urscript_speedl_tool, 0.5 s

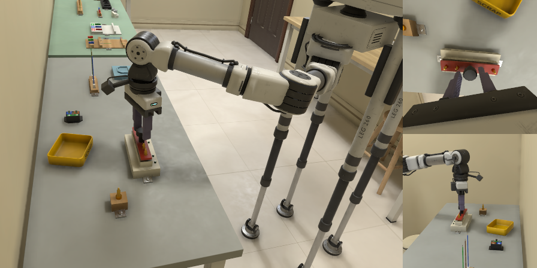R -100 499 762, 1 100 0, -59 0 81, 39. Camera 590, 6 54 84, 99 -11 0

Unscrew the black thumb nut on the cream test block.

speedl(in_tool([0.000, 0.001, -0.003, 0.00, 0.00, 0.90]), a=5)
rq_move(254)
